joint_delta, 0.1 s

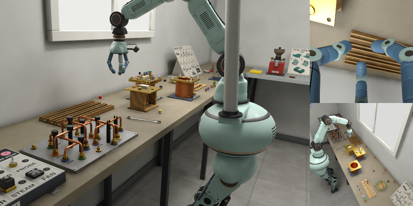R joints -11 24 90 -2 60 -63, 514 95 1065, 0 -1 -100, 26 97 -1, 34, tips 0 -25 147, 22 12 146, -22 12 146. Torso joints 304. Base. Camera -278 1232 1306, 44 -86 -28, -88 -47 5

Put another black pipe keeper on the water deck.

R501500501501500498501i500500500m500500500 B500490500
